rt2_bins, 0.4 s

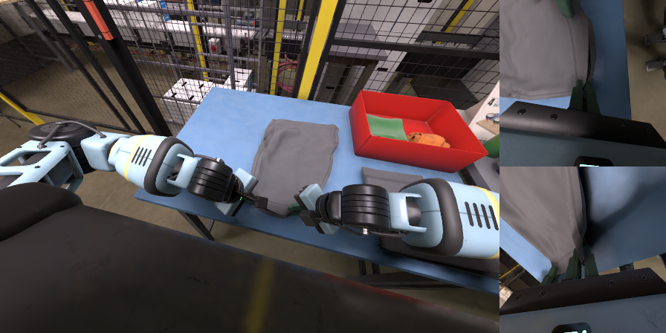R 389 -62 36, 22 43 -88, -50 -72 -48, 7. L 391 68 37, 32 -31 -90, -82 38 -42, 4. Base. Head 14 54. Camera 183 18 503, 56 14 -81, 25 -97 0

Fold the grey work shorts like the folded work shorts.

0 122 126 158 156 146 96 237 122 129 158 108 136 145 255 128 128 128 128 128
